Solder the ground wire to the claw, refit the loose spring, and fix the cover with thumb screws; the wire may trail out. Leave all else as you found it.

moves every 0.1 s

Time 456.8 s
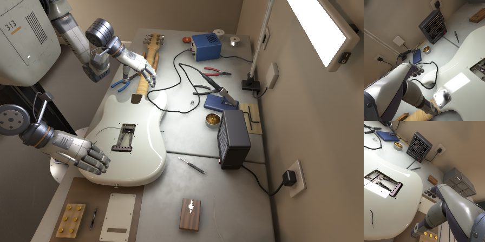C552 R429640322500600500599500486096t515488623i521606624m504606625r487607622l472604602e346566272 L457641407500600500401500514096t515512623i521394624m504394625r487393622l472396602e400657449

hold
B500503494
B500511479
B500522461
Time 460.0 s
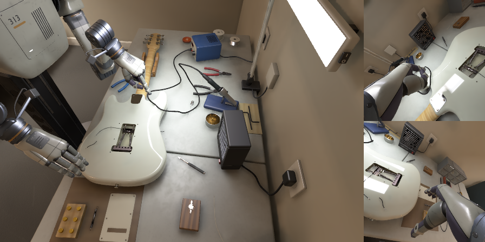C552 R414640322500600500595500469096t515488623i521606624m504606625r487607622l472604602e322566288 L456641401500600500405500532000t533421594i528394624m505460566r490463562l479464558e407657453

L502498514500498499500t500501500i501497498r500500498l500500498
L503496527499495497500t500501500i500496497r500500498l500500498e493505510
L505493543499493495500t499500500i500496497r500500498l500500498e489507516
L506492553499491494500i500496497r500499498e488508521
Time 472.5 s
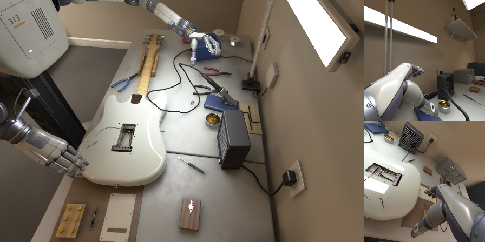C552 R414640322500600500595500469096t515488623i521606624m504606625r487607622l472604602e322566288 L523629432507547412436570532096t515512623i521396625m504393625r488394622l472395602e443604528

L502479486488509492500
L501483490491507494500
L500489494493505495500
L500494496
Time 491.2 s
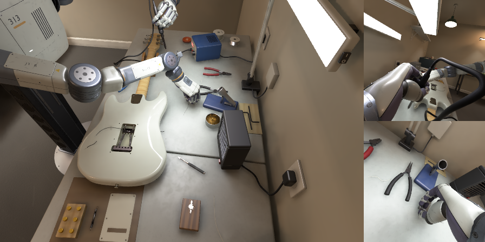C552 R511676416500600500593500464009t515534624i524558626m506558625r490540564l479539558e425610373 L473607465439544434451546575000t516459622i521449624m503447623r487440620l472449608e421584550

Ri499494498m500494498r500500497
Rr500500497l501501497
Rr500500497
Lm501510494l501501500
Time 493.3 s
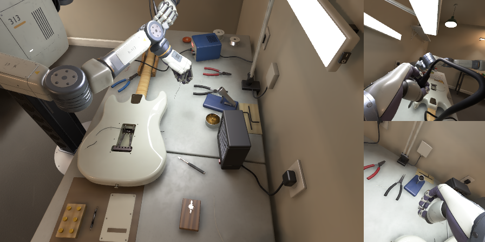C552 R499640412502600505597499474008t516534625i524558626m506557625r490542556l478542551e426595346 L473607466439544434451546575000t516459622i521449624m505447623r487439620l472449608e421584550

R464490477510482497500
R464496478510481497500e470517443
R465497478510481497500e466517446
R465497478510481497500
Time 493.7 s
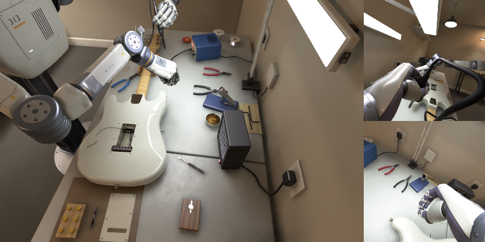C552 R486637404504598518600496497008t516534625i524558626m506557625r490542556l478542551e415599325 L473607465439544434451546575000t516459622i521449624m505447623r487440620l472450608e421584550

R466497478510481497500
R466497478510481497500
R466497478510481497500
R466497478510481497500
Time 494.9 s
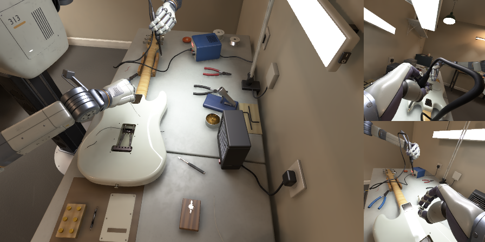C552 R447633381491585551576473559008t516534625i524558626m506557625r490542556l478542551e370603291 L470608452431543441455539580000t516459622i521449624m505447623r487440620l472450608e429586546

R467498478510481497500 L490502438506511508500
R467497479510481497500 L490503439506510507500
R467496480510481496500 L489503439506510507500e539504461
R467496480510481496500 L489503439505511508500
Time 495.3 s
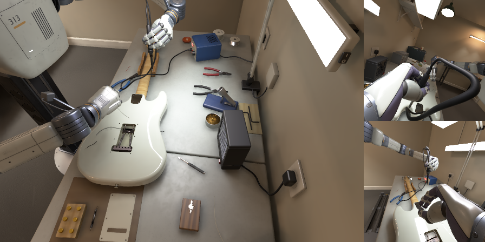C552 R434632374481579558559461571008t516534625i524558626m506557625r490542556l478542551e359607289 L465609430420539455464529589000t516459622i521449624m505447623r487440620l472450608e443589533

R468499480510481497500e485501498 L489502439505511508500
R471509481509483498500 L489503439505511508500
R475519484507485498500 L489504439506510507500
R484528491504491498500 L489504439506510507500
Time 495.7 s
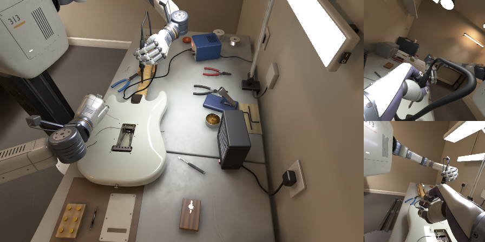C552 R422634367471573562541451577008t516534625i524558626m506557625r490542556l478542551e354608289 L461610408410533470475519595000t516459622i521449624m505447623r487440620l472450608e456591513

R493528496 L489504439506510507500
R498520500 L489506439505510507500
L490511440504509507500
L491520445503506505500
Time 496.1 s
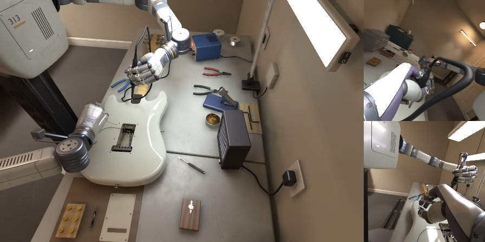C552 R420641366469572562537449578008t516534625i524558626m506557625r490542556l478542551e353611290 L456612385405526484487511598000t516459622i521449624m505447623r487440620l472450608e464593489

L492528452502504503500
Rt501512496m500495498 L494530463
L496525473
L498515485
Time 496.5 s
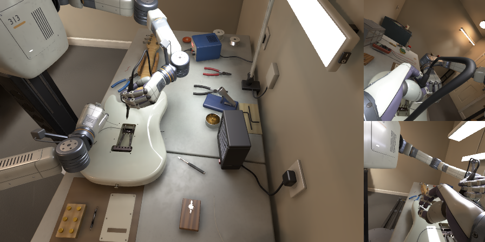C552 R420641366470572562537449578008t516534624i524558626m506558625r490542556l478542551e353611290 L453622370403524489490509599000t516459622i521449624m505447623r487440620l472450608e463599471

hold
hold
hold
hold
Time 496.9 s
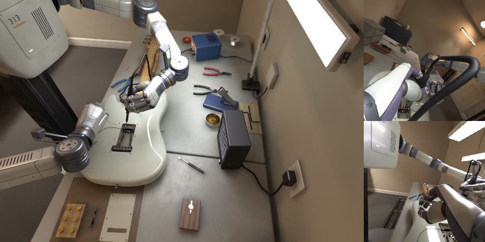C552 R420641366470572562537449578008t516534624i524558626m506558625r490542556l478542551e353611290 L453624369404524488490509599000t516459622i521449624m505447623r487440620l472450608e463600470

hold
R503505500 L502505497
R506509501 L504509495
R509512501 L504514493i498523488l504503499
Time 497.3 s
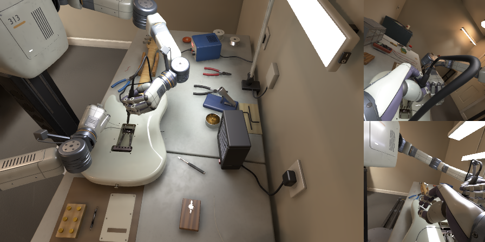C552 R422643366470572562537449578008t516534624i524558626m506558625r490542556l478542551e354612291 L454626368404524488490509599000t516459622i521449624m505447623r487440620l472450608e463601468

R510512500 L503514493
R509512500 L501514496
R509511501 L499512498
R509509501 L499508500
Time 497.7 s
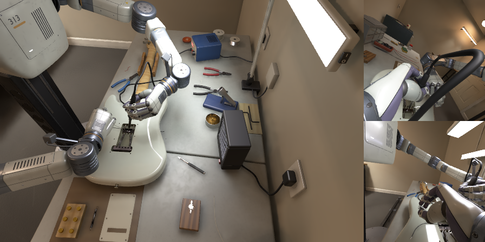C552 R425648367469572562538449578008t516534624i524558626m506558625r490542556l478542551e357615293 L454631366404524488490509599000t516459622i521449624m505447623r487440620l472450608e462604465

R510507500
R507504499
hold
hold
hold
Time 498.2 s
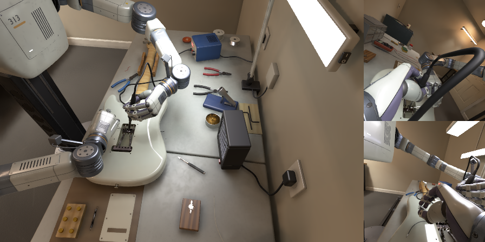C552 R427649366470572562537449578008t516534624i524558626m506558625r490542556l478542551e360617294 L454631366404524488490509599000t516459622i521449624m505447623r487440620l472450608e461604465

R502501501
R504502501
R504502500
R503501500
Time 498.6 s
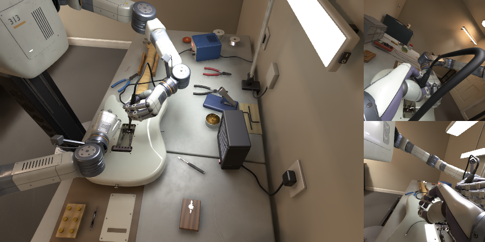C552 R429650366470572562537449578008t516534624i524558626m506558625r490542556l478542551e361617294 L454631366404524488490509599000t516459622i521449624m505447623r487440620l472450608e461604465

hold
hold
hold
Ll505503498
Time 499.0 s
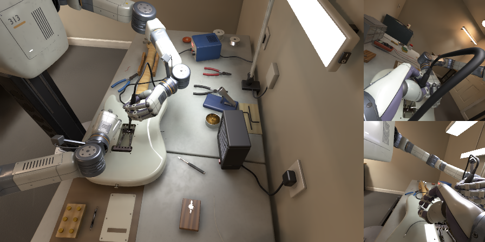C552 R429650367470572562537449578008t516534624i524558626m506558625r490542556l478542551e361617294 L454631366404524488490509599000t516459622i521449624m505447623r487440620l472450608e461604465

hold
hold
hold
Ll504502498
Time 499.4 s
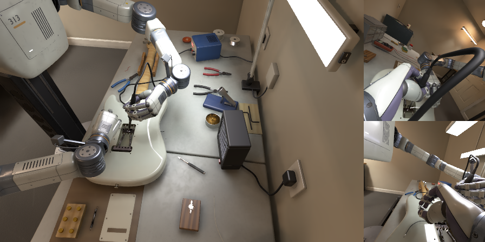C552 R429650367470572562537449578008t516534624i524558626m506558625r490542556l478542551e361617294 L454631366404524488490509599000t516459622i521449624m505447623r487440620l472450608e461604465

hold
hold
Ll504501499
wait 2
R497500500
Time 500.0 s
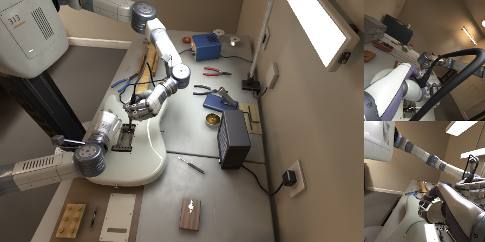C552 R429650367470572562537449578008t516534624i524558626m506558625r490542556l478542551e361617294 L454631366404524488490509599000t516459622i521449624m505448623r487440620l472449607e461604465

R495499500
R494501500 L500501500
R494503500
R495505500 L499502499
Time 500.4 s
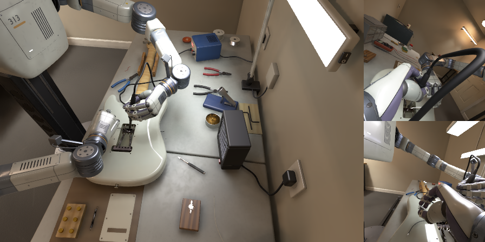C552 R427650367470572562537449578008t516534624i524558626m506558625r490542556l478542551e359617294 L454631366404524488490509599000t516459622i521449624m505448623r487440620l472449607e461604465

R495505499e498498498 L499502499
L499502499
L499502500
R500500500
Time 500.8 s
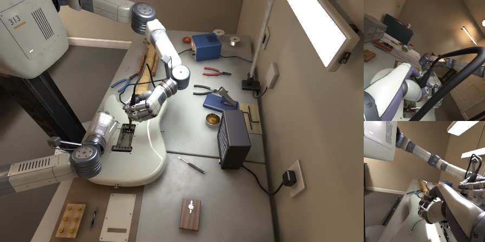C552 R426651366470572562538449578008t516534624i524558626m506558625r490542556l478542551e358617293 L454632366404524488490509599000t516459622i521449624m505448623r487440620l472449607e461605465

hold
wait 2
L500501500
hold
L499502501
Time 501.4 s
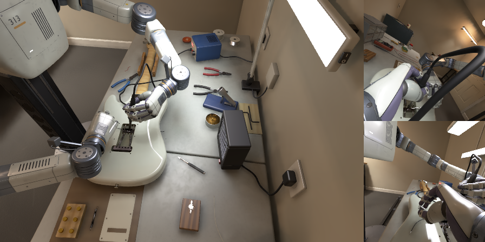C552 R426652366470572562537449578008t516534624i524558626m506558625r490542556l478542551e358617293 L454632366404524488490509599000t516459622i521449624m505448623r487440620l472449607e461605465

hold
hold
L500501500
hold
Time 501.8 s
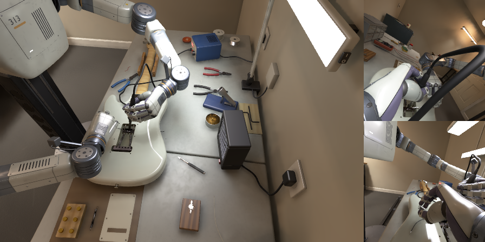C552 R426652366470572562537449578008t516534624i524558626m506558625r490542556l478542551e358617293 L454633366404524488490509599000t516459622i521449624m505448623r487440620l472449607e461605465

hold
L500500500
hold
hold
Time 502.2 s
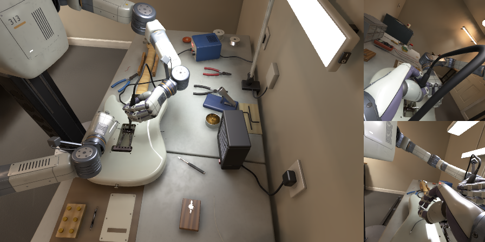C552 R426652366470572562537449578008t516534624i524558626m506558625r490542556l478542551e358617293 L454633366404524488490509599000t516459622i521449624m505448623r487440620l473449607e461605465

hold
hold
hold
hold
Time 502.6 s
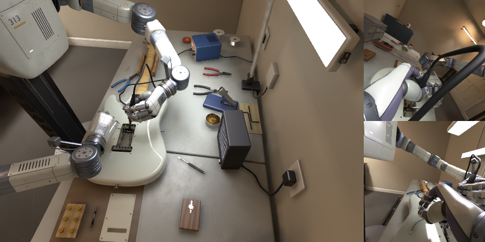C552 R426651366470572562537449578008t516534624i524558626m506558625r490542556l478542551e358617293 L454633366404524488490509599000t516459622i521449624m505448623r487440620l472449607e461605465

Li497524487r502509496l503500499
hold
hold
Li497523488r501508496l503500500
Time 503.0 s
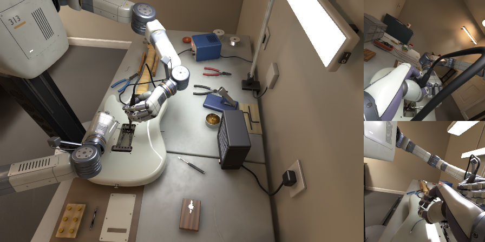C552 R426652366470572562537449578008t516534624i524558626m506558625r490542556l478542551e358617293 L454633366404524488490509599000t516459622i522449624m505447623r489439620l473448607e461605465

hold
hold
hold
hold
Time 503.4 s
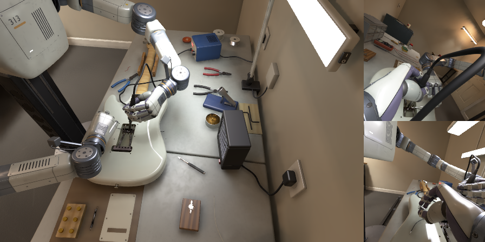C552 R426651366470572562537449578008t516534624i524558626m506558625r490542556l478542551e358617293 L454633366404524488490509599000t516459622i521449624m505447623r489439620l473447607e461605465

hold
hold
hold
hold
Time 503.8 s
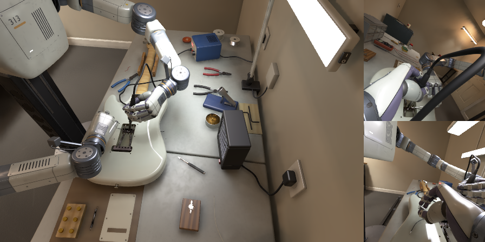C552 R426651366470572562537449578008t516534624i524558626m506558625r490542556l478542551e358617293 L454633366404524488490509599000t516459622i521449624m505447623r489439620l473447607e461605465

hold
hold
hold
hold
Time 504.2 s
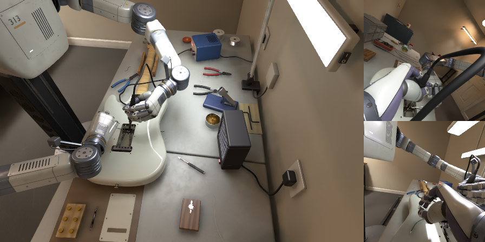C552 R426652366470572562537449578008t516534624i524558626m506558625r490542556l478542551e358617293 L454633366404524488490509599000t516459622i521449624m505447623r489439620l473447607e461605465

Li497524487r500508497
hold
L501500500
L502499501
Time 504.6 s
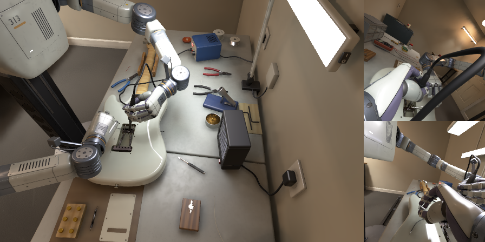C552 R426652366470572562537449578008t516534624i524558626m506558625r490542556l478542551e358617293 L454633366404524488490509599000t516459622i522449624m505447623r488439620l473447607e461605465

L503499501
L503500502
hold
L501501501
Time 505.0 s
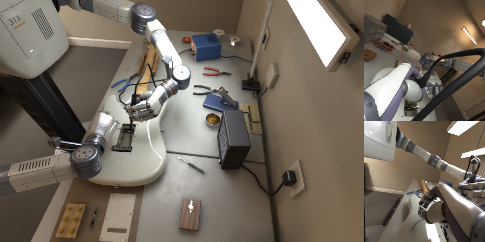C552 R426651366470572562537449578008t516534624i524558626m506558625r490542556l478542551e358617293 L455633367404524488490509599000t516459622i522449624m505447623r488439620l473447607e461605465

L501501501
L500502501
L500502500
hold
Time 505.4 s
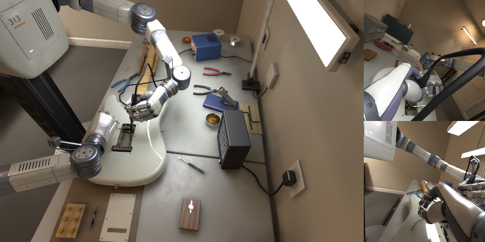C552 R426651366470572562537449578008t516534624i524558626m506558625r490542556l478542551e358617293 L455633367404524488490509599000t516459622i522449624m505447623r488439620l473447607e461605465

hold
hold
hold
hold
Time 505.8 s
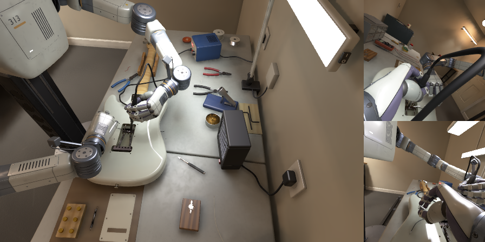C552 R426651366470572562537449578008t516534624i524558626m506558625r490542556l478542551e358617293 L455633367404524488490509599000t516459622i522449624m505447623r488439620l473447607e461605465

Lt504464480r501509496l501500500
hold
hold
hold
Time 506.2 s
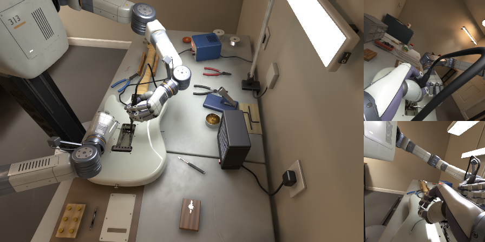C552 R426651366470572562537449578008t516534624i524558626m506558625r490542556l478542551e358617293 L455633367404524488490509599000t516459622i522449624m505447623r489439620l473447607e461605465

Lr500508496l502501500
hold
hold
hold
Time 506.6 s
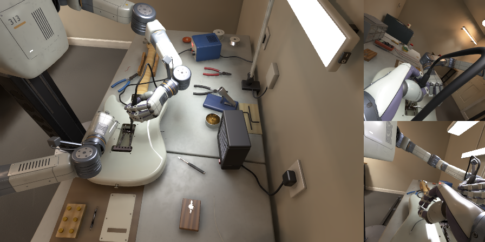C552 R426651366470572562537449578008t516534624i524558626m506558625r490542556l478542551e358617293 L455633367404524488490509599000t516459622i522449624m505447623r488439620l473447608e461605465

hold
hold
hold
hold
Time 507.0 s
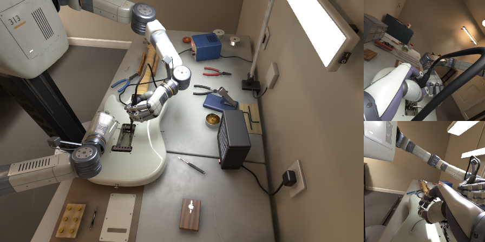C552 R426651366470572562537449578008t516534624i524558626m506558625r490542556l478542551e358617293 L455633367404524488490509599000t516459622i522449624m505447623r488439620l473447608e461605465

hold
hold
hold
hold
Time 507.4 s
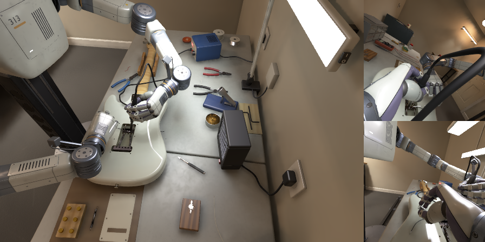C552 R426651366470572562537449578008t516534624i524558626m506558625r490542556l478542551e358617293 L455633367404524488490509599000t516459622i522449624m505447623r488439620l473447608e461605465

hold
hold
hold
hold
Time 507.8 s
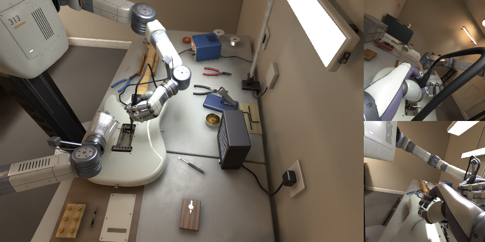C552 R426651366470572562537449578008t516534624i524558626m506558625r490542556l478542551e358617293 L455633367404524488490509599000t516459622i522449624m505447623r488439620l473447608e461605465

hold
hold
hold
hold
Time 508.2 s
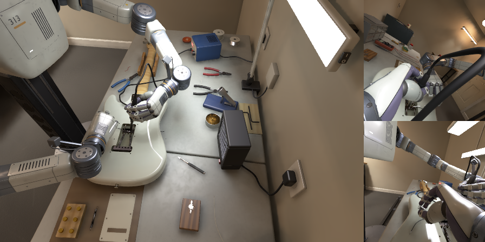C552 R426651366470572562537449578008t516534624i524558626m506558625r490542556l478542551e358617293 L455633367404524488490509599000t516459622i522449624m505447623r488439620l473447608e461605465

hold
hold
hold
hold
